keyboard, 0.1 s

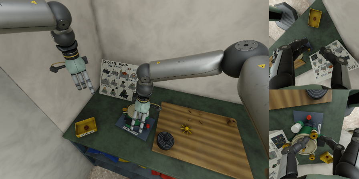R 41 591 376, -1 100 0, -33 0 -94, 29, tips 0 -24 144, 23 103 129, 0 23 147, -23 103 129. L -259 402 445, 0 100 0, -51 0 86, 35, tips 0 27 145, 23 -26 146, 0 -26 146, -23 -103 129. Base. Head -1 45. Camera 1628, 0 71 70, 100 0 0

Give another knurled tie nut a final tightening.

R> f4 x1
